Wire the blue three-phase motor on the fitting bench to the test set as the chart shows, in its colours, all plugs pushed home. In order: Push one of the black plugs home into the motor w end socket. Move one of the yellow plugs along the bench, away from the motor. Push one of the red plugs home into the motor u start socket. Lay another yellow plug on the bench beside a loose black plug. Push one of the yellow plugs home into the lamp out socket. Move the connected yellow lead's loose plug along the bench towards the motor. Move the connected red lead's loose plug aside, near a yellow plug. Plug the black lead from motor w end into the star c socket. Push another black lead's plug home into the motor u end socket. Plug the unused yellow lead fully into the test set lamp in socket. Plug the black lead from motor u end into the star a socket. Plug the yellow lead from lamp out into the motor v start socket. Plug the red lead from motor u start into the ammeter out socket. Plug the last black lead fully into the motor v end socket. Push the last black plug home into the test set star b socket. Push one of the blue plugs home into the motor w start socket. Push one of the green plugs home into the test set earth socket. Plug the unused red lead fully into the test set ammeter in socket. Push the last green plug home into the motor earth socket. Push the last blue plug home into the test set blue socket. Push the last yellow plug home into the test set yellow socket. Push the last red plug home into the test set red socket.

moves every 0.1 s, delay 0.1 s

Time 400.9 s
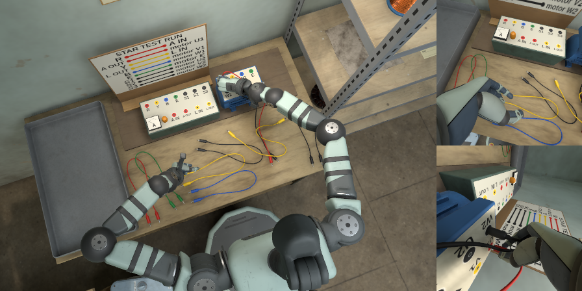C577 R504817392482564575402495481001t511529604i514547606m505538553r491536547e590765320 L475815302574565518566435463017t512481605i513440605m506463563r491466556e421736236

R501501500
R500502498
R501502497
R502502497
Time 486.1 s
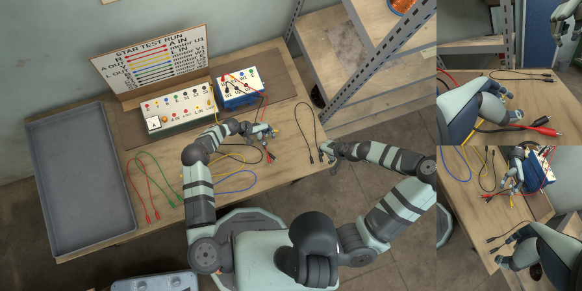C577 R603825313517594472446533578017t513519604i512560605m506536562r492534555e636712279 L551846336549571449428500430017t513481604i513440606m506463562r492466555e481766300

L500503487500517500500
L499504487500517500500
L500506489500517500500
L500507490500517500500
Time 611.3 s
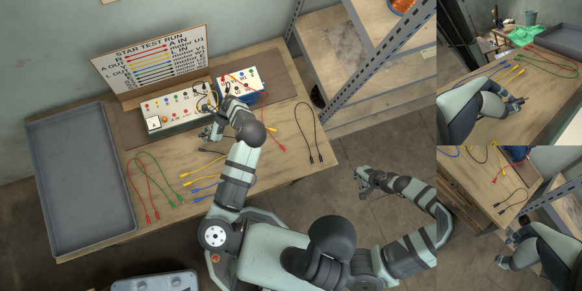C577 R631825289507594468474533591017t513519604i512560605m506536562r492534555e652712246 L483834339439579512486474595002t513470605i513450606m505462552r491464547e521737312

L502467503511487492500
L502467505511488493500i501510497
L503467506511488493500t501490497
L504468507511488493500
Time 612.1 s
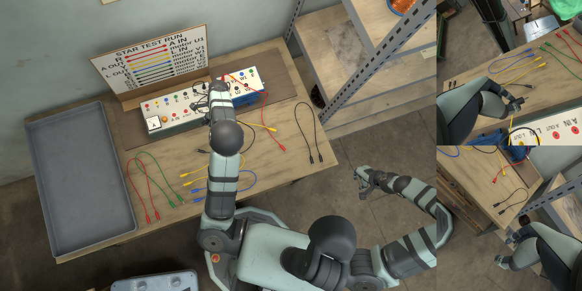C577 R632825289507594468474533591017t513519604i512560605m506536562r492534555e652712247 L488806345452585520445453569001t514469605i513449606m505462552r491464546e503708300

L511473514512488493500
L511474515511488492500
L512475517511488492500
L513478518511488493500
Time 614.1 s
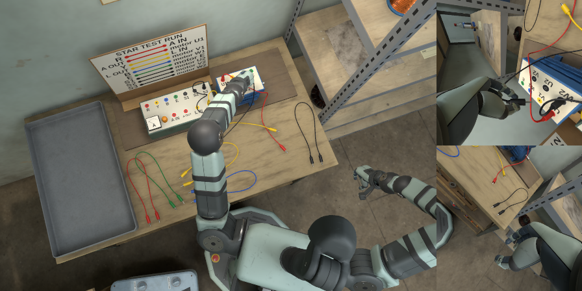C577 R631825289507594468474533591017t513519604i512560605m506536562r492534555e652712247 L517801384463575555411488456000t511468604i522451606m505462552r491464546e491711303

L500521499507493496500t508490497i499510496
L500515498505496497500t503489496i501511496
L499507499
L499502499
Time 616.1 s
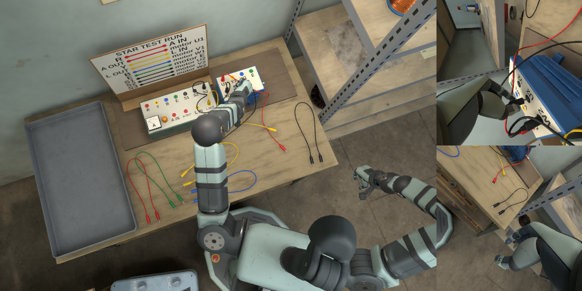C577 R631825289507594468474533591017t513519604i512560605m506536562r492534555e652712247 L517816383461571559417500445001t513470605i513450606m505462552r492464546e492721309

hold
hold
Lt502486495i502514495
L499500498t502483494i502516494
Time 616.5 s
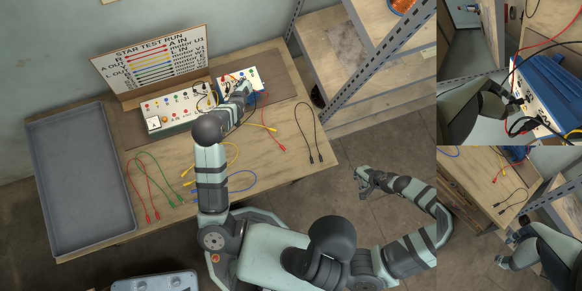C577 R632825289507594468474533591017t513519604i512560605m506536562r492534555e652712247 L517816383461571559417500445001t512470605i514450606m505462552r492464546e492721309

L498501499t502481493i503518493
L498502499t502485495i503515495
Lt501489497i501512497
Lt501487496i500514495
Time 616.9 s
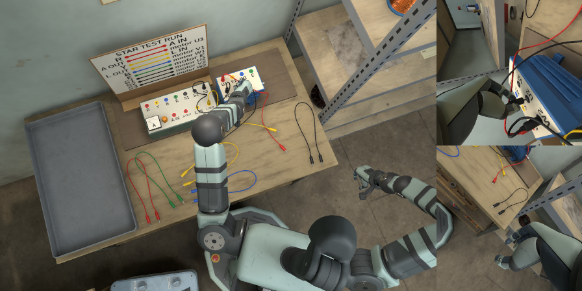C577 R632825289507594468474533591017t513519604i512560605m506536562r492534555e652712247 L517816383461571559417500445001t512469604i515449606m505462552r492464546e492721309

L498501499t501485495i501516494
Lt502482493i503519492
Lt503480492i504520492
Lt503478491i504522491
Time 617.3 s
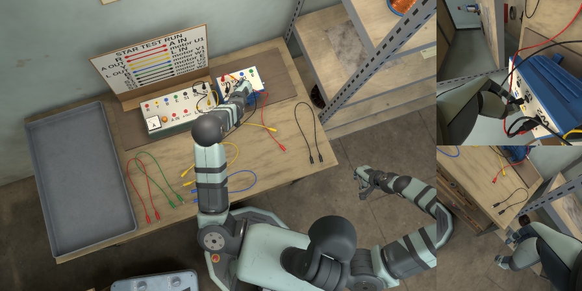C577 R632825289507594468474533591017t513519604i512560605m506536562r492534555e652712247 L517816383461571559417500445001t512469605i513450606m505462552r492464546e492721309

hold
hold
L498502499
L498504498
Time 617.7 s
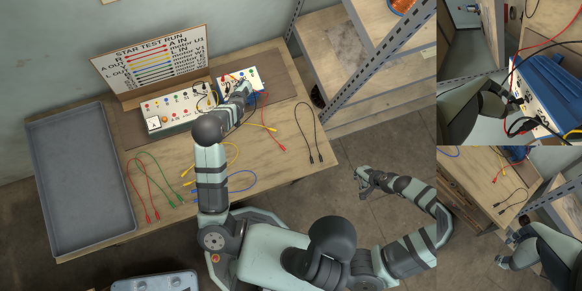C577 R632825289507594468474533591017t513519604i512560605m506536562r492534555e652712247 L517816383461571559417500445000t512468605i514449606m505462552r492464546e492721309

L498504499
hold
L498502499
L498502499
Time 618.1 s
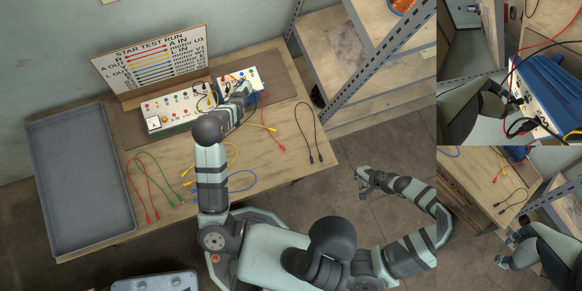C577 R632825289507594468474533591017t513519604i512560605m506536562r492534555e652712247 L517816383461571559417500445000t511468605i514449606m505462552r492464546e492722310

hold
hold
L498501499
L498500499
L497501499
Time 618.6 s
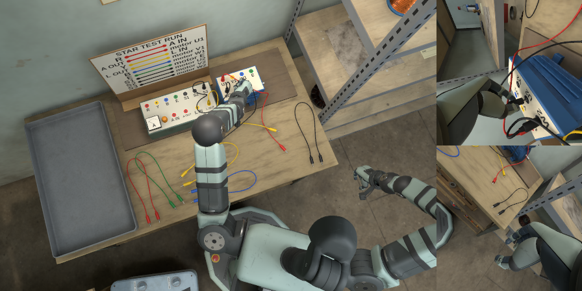C577 R632825289507594468474533591017t513519604i512560605m506536562r492534555e652712247 L517816383461571559417500445000t512468605i514449606m505462552r492464546e492722310

L497501500
L498502500
L499502499
L500502497
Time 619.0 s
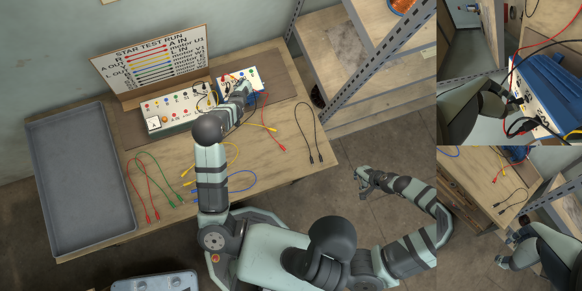C577 R632825289507594468474533591017t513519604i512560605m506536562r492534555e652712247 L517816384461571559417500445000t512468605i514449606m505462552r492464546e492722310

L500502496
L498502496
L496502497
L495502499
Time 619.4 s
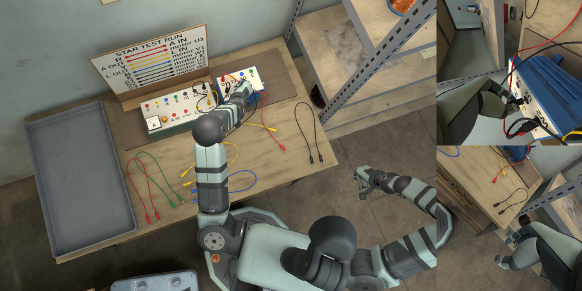C577 R632825289507594468474533591017t513519604i512560605m506536562r492534555e652712247 L517817383461571559417500445000t511468605i514449606m505462552r492464546e492721310

L495503500
L496503501
L497503501
L499501500
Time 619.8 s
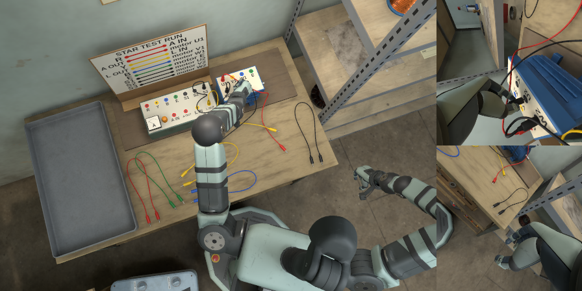C577 R632825289507594468474533591017t513519604i512560605m506536562r492534555e652712247 L516817384461571559417500445000t512468605i514449606m505462552r492464546e492722310

L499501498
L499501497
hold
hold
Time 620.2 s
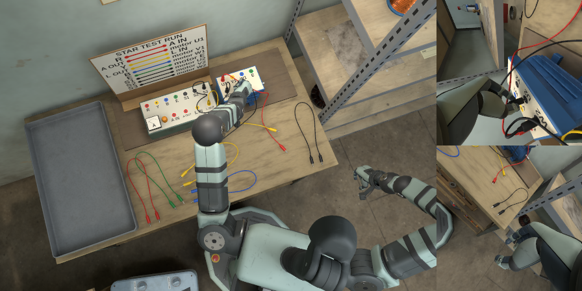C577 R632825289507594468474533591017t513519604i512560605m506536562r492534555e652712247 L517817383461571559417500445000t512468605i514449606m505462552r492464546e492722310

hold
L498500499t503481492i503521491m500500501r500500501
L499499498t502492496i501511495m500500503r500501504
L499494499t501504499i500500498m500501507r500503506
L500489501t500507500i500496500r500502506
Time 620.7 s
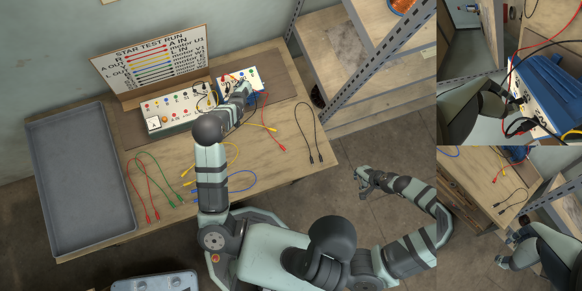C577 R632825289507594468474533591017t513519604i512560605m506536562r492534555e652712247 L516817383461571559417500445000t512469605i513449606m505462553r492464548e492722310

L500488501t499507500i499496500r500501506
L501491499t499506500i499496500m500500502
L500495499t500502500i500499500m500500502
L500498500
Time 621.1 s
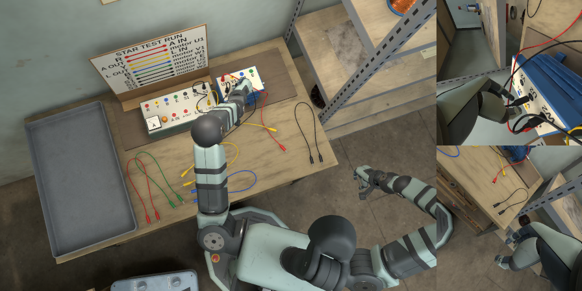C577 R631825289507594468474533591017t513519604i512560605m506536562r492534555e652712247 L516813384461571559417500445010t512476604i513445605m505463559r492467555e492719308

Lm500500502
Lt500498500i500502500
Lt500495500i500505500
Li500505500
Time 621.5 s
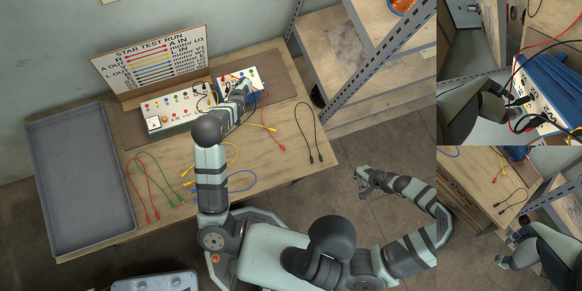C577 R631825289507594468474533591017t513519604i512560605m506536562r492534555e652712247 L517813384461571559417500445009t513476604i513445605m505463562r492467556e492719308

Lt500496500i500506500
Lt500496500i501506500
Lt500496500i501506500
Lt500496500i501505500
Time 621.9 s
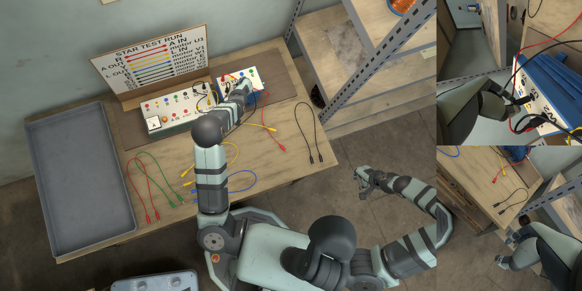C577 R631825289507594468474533591017t513519604i512560605m506536562r492534555e652712247 L517813384461571559417500445001t513471604i513452606m505463562r492467556e492719308

Li501505498
Lt501491497i502511496m500500498r500500498
Lt501490497i502511496m500500497
Lr500500497
